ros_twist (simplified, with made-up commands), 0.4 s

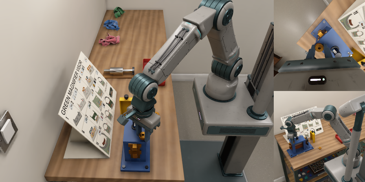R 443 384 1028, 0 0 -100, 77 -64 0, 29. Base. Camera 431 913 1684, 4 -76 -65, -100 -4 -2

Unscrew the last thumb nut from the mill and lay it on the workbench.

twist: {linear: {x: 0.001, y: -0.001, z: 0.007}, angular: {x: 0.00, y: 0.00, z: 2.10}}
gripper: {position: 0.000}
cmd_vel: {linear: {x: 0.000, y: 0.000}, angular: {z: 0.000}}
